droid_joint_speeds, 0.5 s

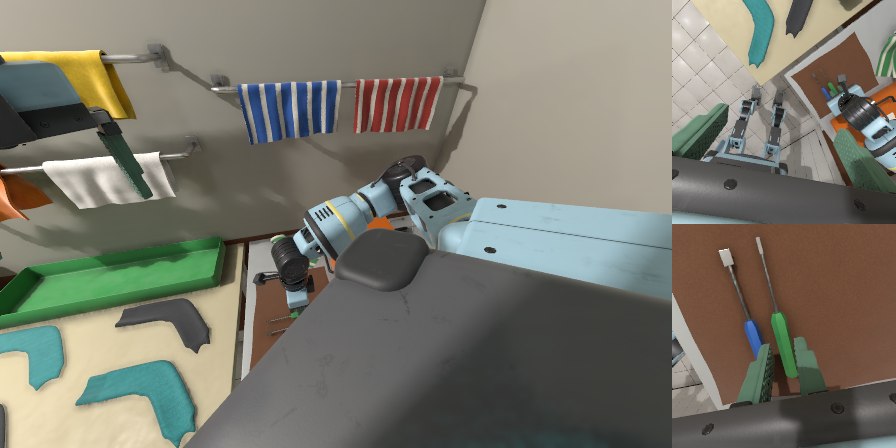R joints 91 57 -107 114 69 -68 13, 383 -282 831, 1 -1 -100, 77 -64 1, 22. L joints 128 -3 -73 67 -74 112 -104, 427 -61 1279, 0 0 -100, 0 -100 0, 110. Torso joints 484. Base. Head -54 40. Camera 106 -69 1416, 45 -62 -64, -81 -58 0

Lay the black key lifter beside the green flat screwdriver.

[0.10, 0.04, 0.08, 0.10, 0.11, -0.15, 0.01, 0.80, 0.00, 0.00, 0.00, 0.00, 0.00, 0.00, 0.00, 0.00, 0.000, 0.000, 0.000, 0.000, 0.00, 0.00]
